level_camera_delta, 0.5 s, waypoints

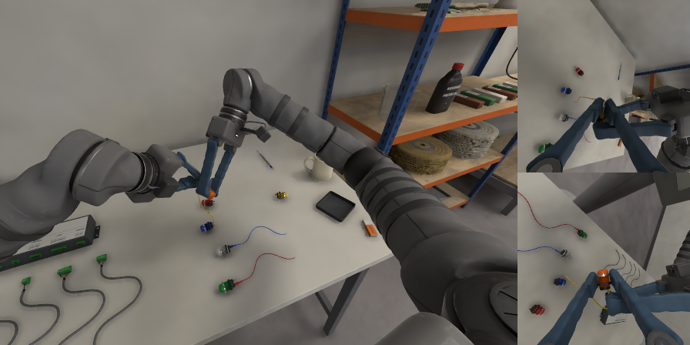R -117 365 397, -32 74 -59, -30 -67 -68, 23. L -151 345 414, 26 66 71, 65 -66 37, 3. Camera 589, 0 62 78, 100 0 0

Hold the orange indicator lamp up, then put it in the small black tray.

R502498502502502502477 L506504497497502499497
